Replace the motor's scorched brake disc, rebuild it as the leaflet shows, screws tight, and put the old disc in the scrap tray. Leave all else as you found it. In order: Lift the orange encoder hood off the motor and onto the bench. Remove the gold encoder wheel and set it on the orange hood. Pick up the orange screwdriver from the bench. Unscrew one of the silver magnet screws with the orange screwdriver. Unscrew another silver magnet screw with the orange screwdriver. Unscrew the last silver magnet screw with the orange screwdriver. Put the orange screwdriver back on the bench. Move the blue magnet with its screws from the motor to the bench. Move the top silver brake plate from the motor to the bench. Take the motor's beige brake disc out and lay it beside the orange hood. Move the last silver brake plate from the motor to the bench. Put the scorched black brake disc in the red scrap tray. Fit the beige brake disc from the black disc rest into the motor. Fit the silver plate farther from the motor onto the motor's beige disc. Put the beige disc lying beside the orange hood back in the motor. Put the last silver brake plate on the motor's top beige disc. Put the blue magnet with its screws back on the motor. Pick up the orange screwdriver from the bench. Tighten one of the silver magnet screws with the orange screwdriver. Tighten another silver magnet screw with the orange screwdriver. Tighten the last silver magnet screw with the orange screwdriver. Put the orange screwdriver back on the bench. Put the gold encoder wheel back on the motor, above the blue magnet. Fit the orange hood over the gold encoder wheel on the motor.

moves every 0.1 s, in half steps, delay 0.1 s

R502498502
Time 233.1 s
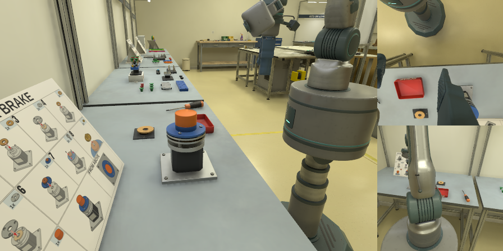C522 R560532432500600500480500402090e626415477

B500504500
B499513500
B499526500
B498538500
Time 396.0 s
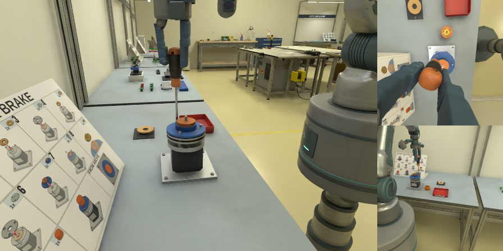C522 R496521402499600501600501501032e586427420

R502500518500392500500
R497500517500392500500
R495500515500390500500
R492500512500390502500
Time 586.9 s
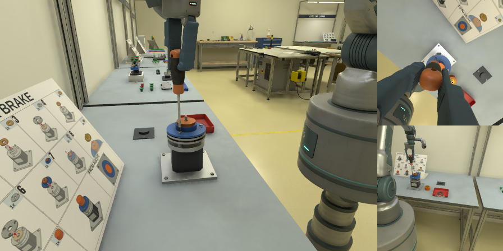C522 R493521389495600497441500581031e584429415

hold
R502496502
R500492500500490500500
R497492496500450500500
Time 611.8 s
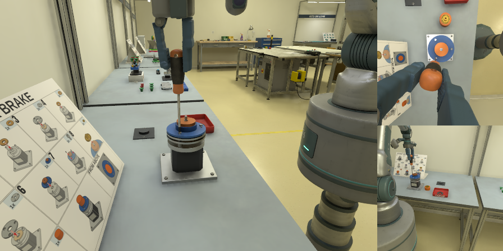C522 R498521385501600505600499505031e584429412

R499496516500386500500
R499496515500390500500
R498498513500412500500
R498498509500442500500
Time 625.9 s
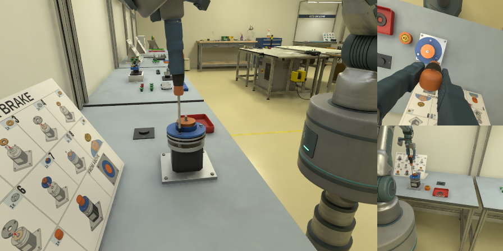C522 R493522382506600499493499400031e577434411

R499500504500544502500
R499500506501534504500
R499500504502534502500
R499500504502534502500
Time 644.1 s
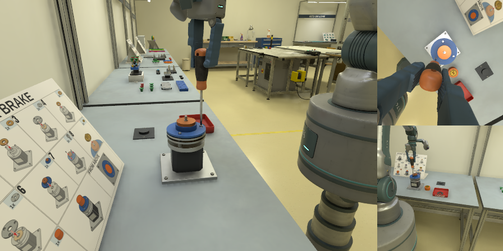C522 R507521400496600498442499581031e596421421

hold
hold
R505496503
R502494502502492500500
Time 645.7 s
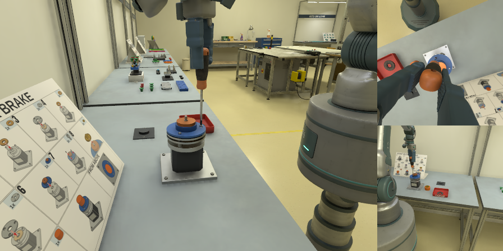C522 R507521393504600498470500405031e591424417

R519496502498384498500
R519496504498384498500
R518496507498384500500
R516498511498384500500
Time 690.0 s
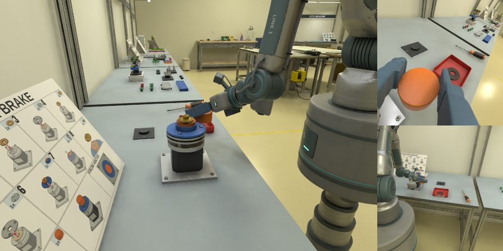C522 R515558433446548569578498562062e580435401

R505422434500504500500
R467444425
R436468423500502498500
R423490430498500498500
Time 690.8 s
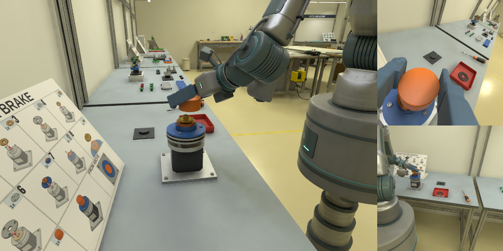C522 R500544407448550569579498561062e583436394

hold
hold
hold
hold
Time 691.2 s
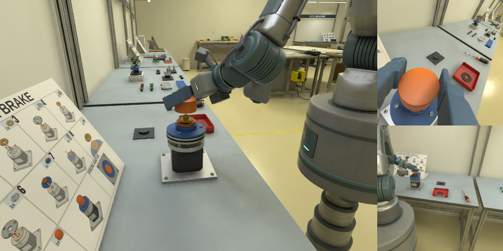C522 R499544406447550569579498562062e582437393

R503510504
R503524504
R502532502
R502530502
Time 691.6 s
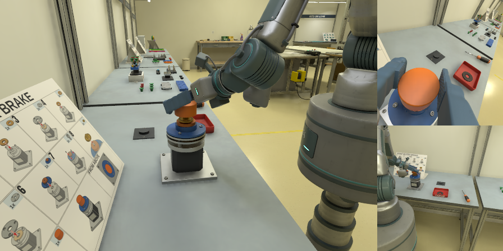C522 R499549406447550569579498562062e580439392

R504522501
R504516501
R502512502
R502516502
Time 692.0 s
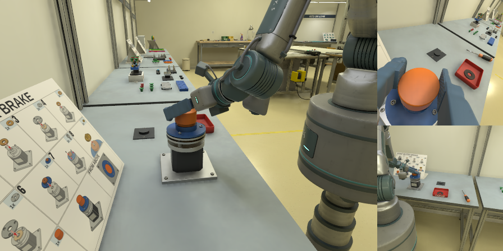C522 R499552406447550569579499562062e578441391

R502520502
R502524502
hold
hold
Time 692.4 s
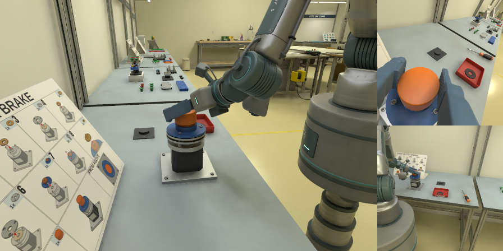C522 R499553406447550568579499561064e578442390

hold
hold
R505508505
R505502505
R505498505
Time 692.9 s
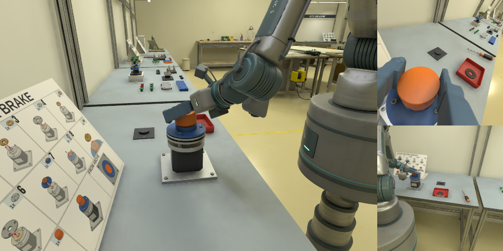C522 R498554406447551568579499562063e578442391

R505496505
hold
hold
hold
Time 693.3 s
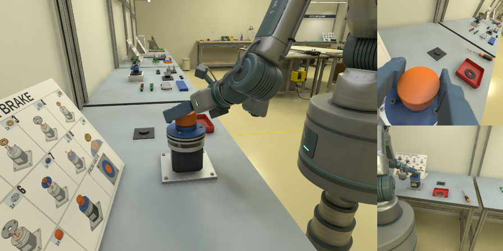C522 R499554406447550569579498562063e578442391

R503484504
R505474503
R505486503
R502508502
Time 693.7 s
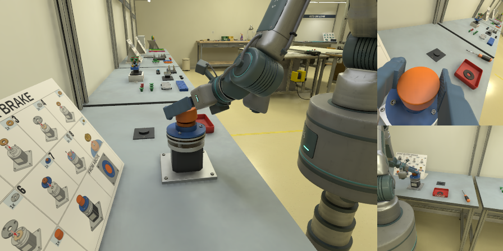C522 R499551407447550569579498562063e579440392

R500518500
R500516500
R502518502
R502520502
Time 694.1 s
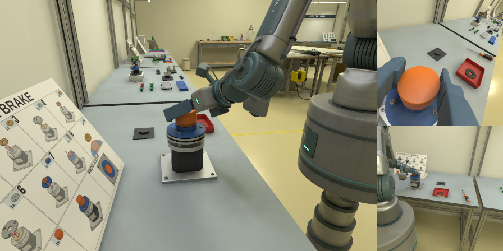C522 R499553407446550568579501562063e578442391

hold
hold
hold
R500504500
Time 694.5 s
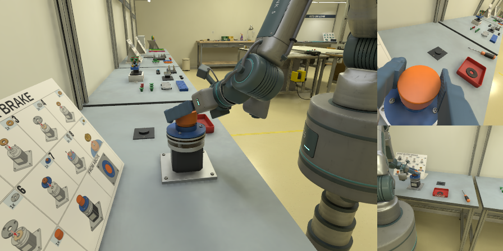C522 R499554407446551567579502562063e578442391

R500498500
R500494500
R502490502
hold
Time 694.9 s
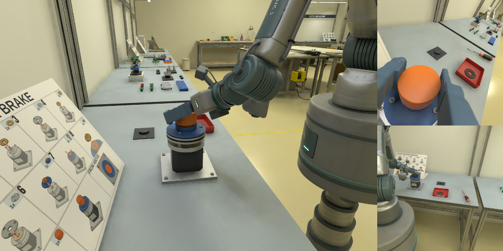C522 R499554406447550569579498562063e578442390

hold
hold
R502484502
R502476502
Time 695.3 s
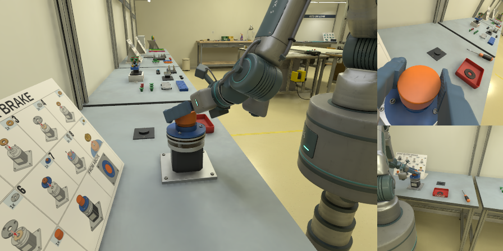C522 R499553406447550569579498562063e578441391

R504486501
R502502502
R502512502
R502512502
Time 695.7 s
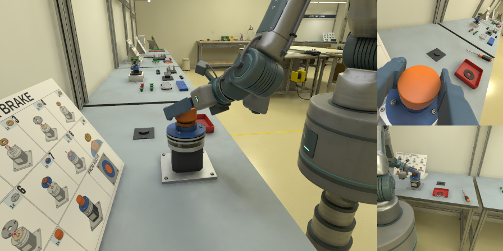C522 R499552406447550569579498562063e578441391

R502512502
R502510502
R502510502
R502514502
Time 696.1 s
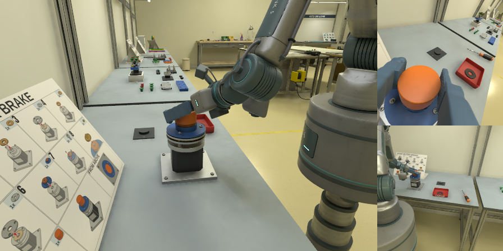C522 R499554406447551568579499562063e578442391

R502514502
hold
hold
R502504502
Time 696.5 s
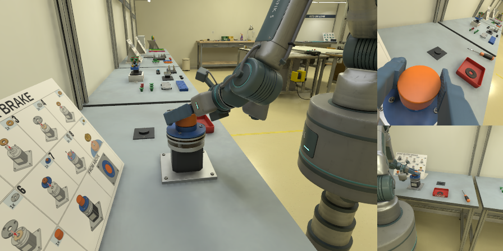C522 R499555406447550569579499562063e577443390

hold
hold
R502496502
R502488502
R502484502
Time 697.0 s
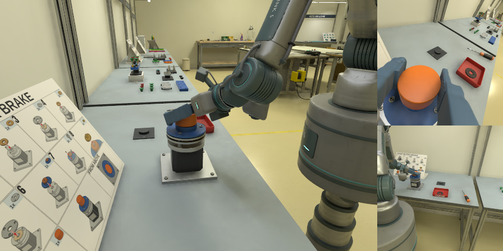C522 R499555406447550569579498562063e577443390

R502486502
hold
hold
hold
R503506504
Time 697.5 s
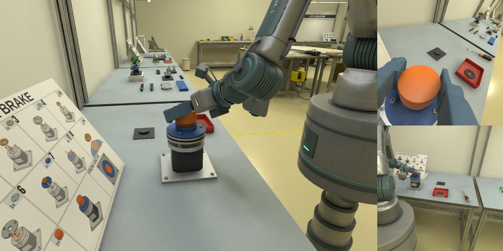C522 R499553406447550569579498562063e578442390

R503512504
R502512502
hold
hold
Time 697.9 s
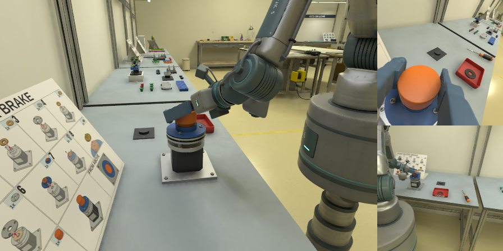C522 R499554406447550569579499562063e577442390

R502506502
R503500504
R503498504
hold
hold
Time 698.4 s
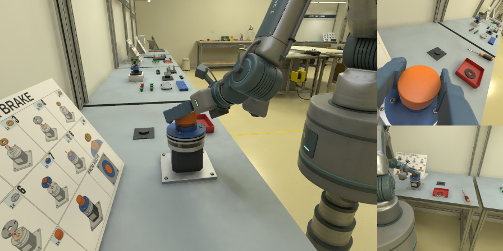C522 R499554406447550569579498562063e578442390

R505500503
hold
hold
R502500502
R502500502
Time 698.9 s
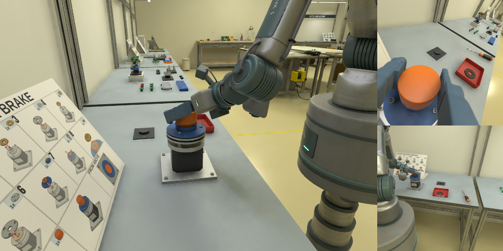C522 R499554407447550569579498562063e578442390

hold
hold
hold
R502502502
R502508502
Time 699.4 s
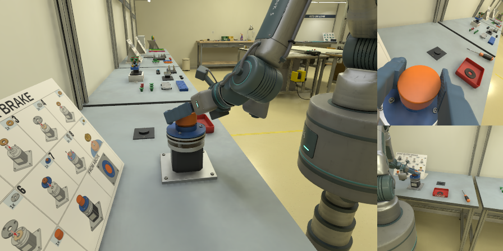C522 R499555407447550569579498562063e577443390

R502512502
R502512502
hold
R501510504
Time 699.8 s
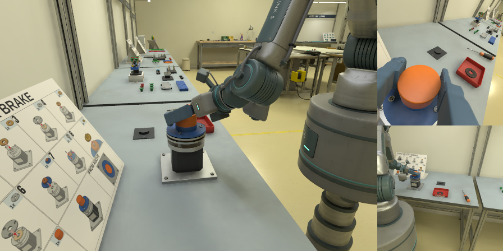C522 R499556406447550569579499562063e577443390

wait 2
R501504504
R501498504
R501494504
R501492504
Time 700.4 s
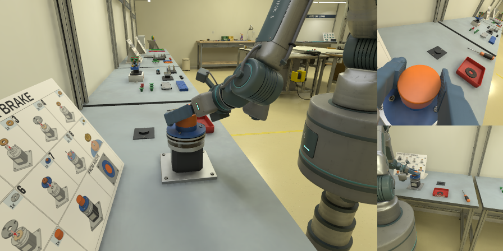C522 R499556406447550568579499562063e577443390

hold
hold
hold
R502496502500500500500
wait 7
R502498502500500500515
hold
